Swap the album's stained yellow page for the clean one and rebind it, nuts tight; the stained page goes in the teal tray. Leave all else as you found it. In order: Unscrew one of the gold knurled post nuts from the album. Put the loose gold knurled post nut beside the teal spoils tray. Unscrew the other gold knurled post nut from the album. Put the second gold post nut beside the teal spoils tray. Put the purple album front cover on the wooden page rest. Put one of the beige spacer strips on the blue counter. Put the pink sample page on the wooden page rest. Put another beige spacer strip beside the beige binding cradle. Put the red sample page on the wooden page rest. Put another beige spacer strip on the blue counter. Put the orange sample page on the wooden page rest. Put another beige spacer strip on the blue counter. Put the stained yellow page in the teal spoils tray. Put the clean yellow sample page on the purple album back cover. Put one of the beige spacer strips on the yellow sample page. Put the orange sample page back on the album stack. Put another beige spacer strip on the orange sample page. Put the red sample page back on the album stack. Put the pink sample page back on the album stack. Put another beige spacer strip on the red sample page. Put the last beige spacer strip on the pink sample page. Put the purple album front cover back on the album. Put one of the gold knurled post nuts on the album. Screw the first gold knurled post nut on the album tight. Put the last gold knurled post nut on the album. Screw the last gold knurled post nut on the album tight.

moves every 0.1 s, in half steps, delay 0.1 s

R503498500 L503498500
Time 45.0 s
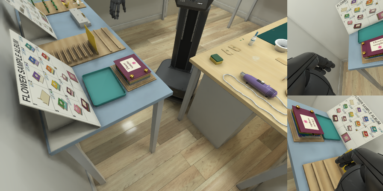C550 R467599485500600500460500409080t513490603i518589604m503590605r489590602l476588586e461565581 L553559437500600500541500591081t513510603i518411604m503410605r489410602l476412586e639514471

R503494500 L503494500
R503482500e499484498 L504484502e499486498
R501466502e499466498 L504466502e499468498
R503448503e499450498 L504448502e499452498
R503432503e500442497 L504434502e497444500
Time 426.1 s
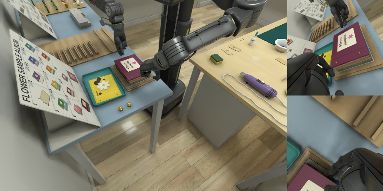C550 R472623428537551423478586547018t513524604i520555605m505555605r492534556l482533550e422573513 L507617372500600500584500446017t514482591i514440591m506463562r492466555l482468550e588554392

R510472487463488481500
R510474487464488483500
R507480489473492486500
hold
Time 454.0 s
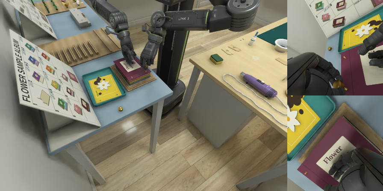C550 R486621406549522416489598519018t513524604i520555605m505554605r492534556l482533550e432583503 L504621396500600500550500587009t513473604i520452605m505451606r491464547l482465543e584557391

hold
hold
Rm500508501
hold
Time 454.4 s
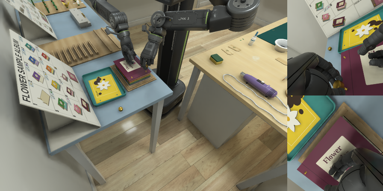C550 R486620406549522416489598519018t513524604i520555605m506554605r492534556l482533550e432583503 L504621396500600500550500587009t513473604i519452605m505451606r491464547l482465543e584557391

hold
hold
hold
hold
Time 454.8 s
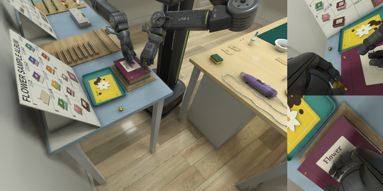C550 R486621406549522416489598519018t513524604i520555605m505554605r492534556l482533550e432583503 L504621396500600500550500587009t513473604i519452605m505451606r491464547l482465543e584557391

hold
hold
hold
hold
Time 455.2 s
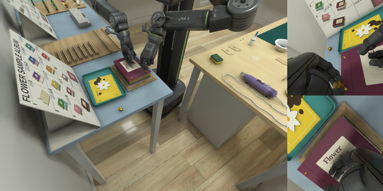C550 R486621406549522416489598519018t513524604i520555605m505554605r492534556l482533550e432583503 L504621396500600500550500587009t513473604i519452605m505451606r491464547l482465543e584557391

hold
hold
Rm500508501
hold
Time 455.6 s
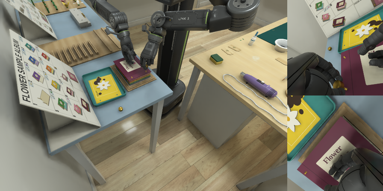C550 R486621406549522416489598519018t513524604i520555605m505554605r492534556l482533550e432583503 L504621396500600500550500587009t513473604i519452605m505451606r491464547l482465543e584557391

hold
hold
hold
hold
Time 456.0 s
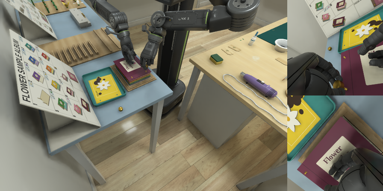C550 R486621406549522416489598519018t513524604i520555605m505554605r492534556l482533550e432583503 L504621396500600500550500587009t513473604i519452605m505451606r491464547l482465543e584557391

hold
hold
hold
hold
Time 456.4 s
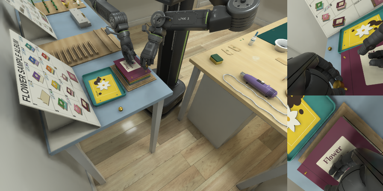C550 R486621406549522416489598519018t513524604i520555605m505554605r492534556l482533550e432582503 L504621396500600500550500587009t513473604i519452605m505451606r491464547l482465543e584557391

hold
hold
hold
hold
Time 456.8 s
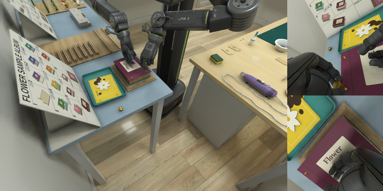C550 R486621406549522416489598519018t513524604i520555605m505554605r492534556l482533550e432583503 L504621396500600500550500587009t513473604i519452605m505451606r491464547l482465543e584557391

hold
hold
hold
hold
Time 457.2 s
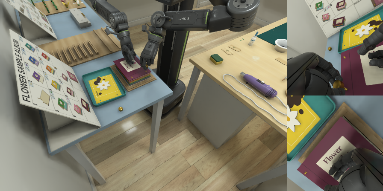C550 R486621406549522416489598519018t513524604i520555605m505554605r492534556l482533550e432583503 L504621396500600500550500587009t512473604i519452605m505451606r491464547l482465543e584557391

hold
hold
hold
hold
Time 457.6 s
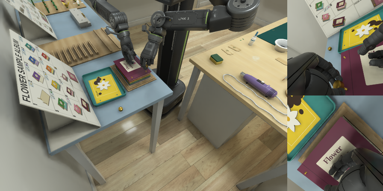C550 R486621406549522416489598519018t513524604i520555605m505554605r492534556l482533550e432583503 L504621396500600500550500587009t512473604i519452605m505451606r491464547l482465543e584557391

hold
hold
hold
hold
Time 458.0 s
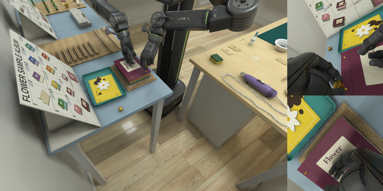C550 R486621406549522416489598519018t513524604i520555605m505554605r492534556l482533550e432583503 L504621396500600500550500587009t513473604i519452605m505451606r491464547l482465543e584557391

hold
hold
hold
hold
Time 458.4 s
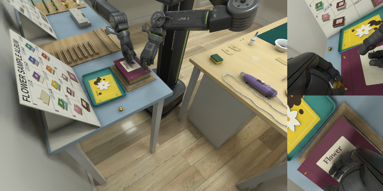C550 R486621406549522416489598519018t513524604i520555605m505554605r492534556l482533550e432583503 L504621396500600500550500587009t513473604i519452605m505451606r491464547l482465543e584557391

Rm501508501
hold
hold
hold
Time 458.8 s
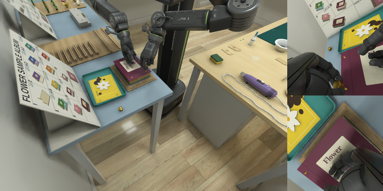C550 R486621406549522416489598519018t513524604i520555605m506554605r492534556l482533550e432583503 L504621396500600500550500587009t513473604i519452605m505451606r491464547l482465543e584557391

L498514501
L499526498
L499528498
L500522500
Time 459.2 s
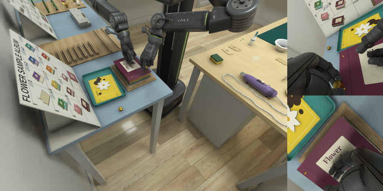C550 R486621406549522416489598519018t513524604i520555605m506554605r492534556l482533550e432583503 L504624396500600500550500587009t512473604i519452605m505451606r491464547l482465543e584558391

L501516502
L500514503
Rm500508501
L500506503
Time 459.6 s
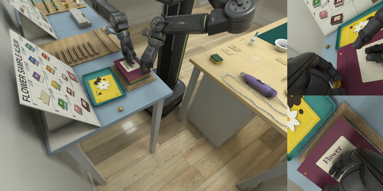C550 R486621406549522416489598519018t513524604i520555605m506555605r492534556l482533550e432583503 L504627396500600500550500587009t512473604i519452605m505450606r491464547l482465543e583560391

hold
hold
hold
Rm500508501
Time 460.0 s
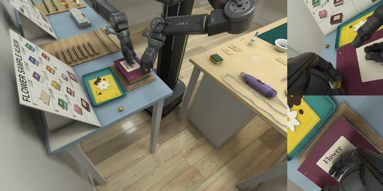C550 R486621406549522416489598519018t513524604i520555605m505555605r492534556l482533550e432582503 L504627396500600499550500587009t512473604i519452605m505451606r491464547l482465543e583560391

hold
hold
hold
Lt502486496i499507498
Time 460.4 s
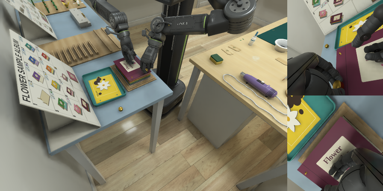C550 R486621406549522416489598519018t513524604i520555605m505555605r492534556l482533550e432582503 L504627396500600500550500587009t512473604i519452605m505451606r491464547l482465543e583560391

hold
hold
hold
hold
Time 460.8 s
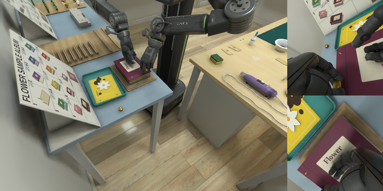C550 R486621406549522416489598519018t513524604i520555605m505555605r492534556l482533550e432582503 L504627396500600500550500587009t512473605i520452605m505451606r491464547l482465543e583560391

hold
hold
L498500501503508500500
Rm500507501 L498500501502546499500
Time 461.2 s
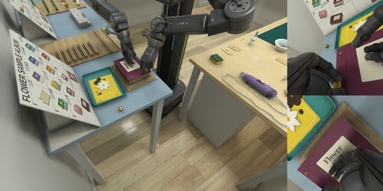C550 R486621406549522416489598519018t513524604i520555605m505555605r492534556l482533550e432582503 L504627396500600500551500586009t512473605i520452605m505451606r491464547l482465543e584560391

L501500502502592499500
L501500502500626500500e568458518
L503500503501640502500
L503500503501634504500
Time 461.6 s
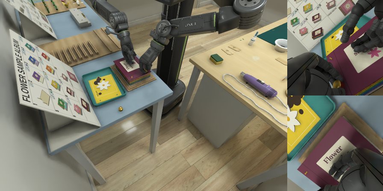C550 R486621406549522416489598519018t513524604i520555605m505555605r492534556l482533550e432583503 L504627396502600501585498553009t513473605i520452605m505451605r491464547l482465543e590556393

L501500502501620504500
L500500497501610504500e481474490
L500500497500608503500
L499500498501610504500
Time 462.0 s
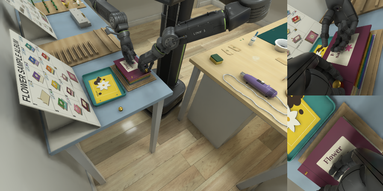C550 R486621406549522416489598519018t513524604i520555605m505554605r492534556l482533550e432583503 L504627396502600500599498488009t513473604i520452606m505450605r491464547l482465543e593551394

Rm501508501 L497500500501616504500
L497500500503630503500
L498500501504642502500
L498500501503650500500e383518476
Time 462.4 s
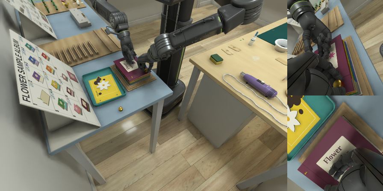C550 R486621406549521416489598518018t513524604i520555605m505555605r492534556l482533550e432583503 L504627396501600499572499430009t514472605i520451606m505451605r491464547l482465543e586551391

L497500503503652500500i498510496m500507498e374502481
L497500503503654500500e358472487
L498500501502636499500t499492498i499505498m500504499e364452495
L500498500500594497500t500498500i499500500m500500499
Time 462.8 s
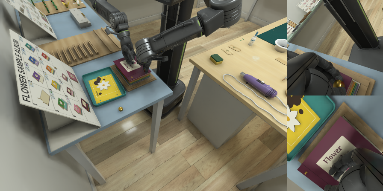C550 R486621406549522416489598519018t513524604i520555605m506555605r492534556l482533550e432583503 L504627396499600500497500400009t515473605i520451605m505452606r491464547l482465543e568552387

L499498498500532497500t499500500i500499501m500498500
L500500500500456497500t499501500i500498500m500498500e523490499
Rm500507500 L501500502500398497500t499502500i500498500m500497500
L503500500499364498500t499502500i500498500m500497500
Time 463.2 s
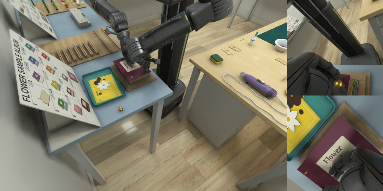C550 R486621406549521416489598519018t513524604i520555605m506555605r492534556l482533550e432582503 L504627396500600500484500401013t515475605i520449606m505449606r491464547l482465543e558547387

L503500500500350500500t500507499i500492499m500492499r500501502l500501502
Rm500508501 L501500502500344500500t499506499i500491499r500501503
L500500503501348502500t499503499i499491499r501503504l501502504e617504524
Rm500509502 L500498503503362503500t499500500i499494500m500498501r500501505l500501503e601506527
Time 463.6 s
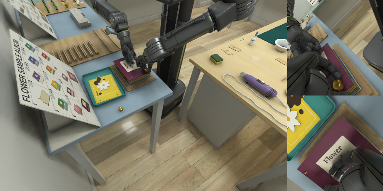C550 R486620406549522416489598519017t513524604i520555605m505554604r492534556l482533550e432582503 L504627396501600499561498420026t514480604i520442605m505442604r491465549l481466545e576547388

L500498503503378503500l500500503
Re500506506 L500498506503388503500r500499503l500500502e561512522
L498498507501394504500i500501501m500500501r500500502e551528522
L497498508500396503500i501503501e544544521
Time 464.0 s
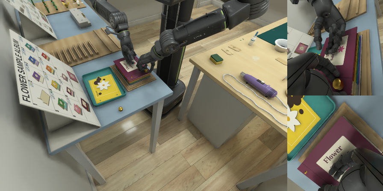C550 R486621406549521416489598518018t513524604i520555605m505555606r492534556l482533550e432583503 L504627396502600500597498477028t513480604i519438605m505441605r492466554l482466548e589547392

L498500504498390501500i501504500r500500501l501500501e527554516
L497500500498372501500r500500501
L496500495497354503500t500496500i500505500m500505500l500501501
L495498494495344504500t500495500
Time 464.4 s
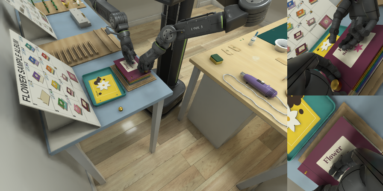C550 R486620406549521416489598518018t513524604i520555605m505555606r492534556l482533550e432583503 L504627397503600502592497538025t513480604i520442605m506442605r492466555l482467549e595555394

L495498497494358505500i500504500m500502500
L497498500495402504500t500496500i500505500m500498500
Lt499496500i500505500
Lt499496500i500505500
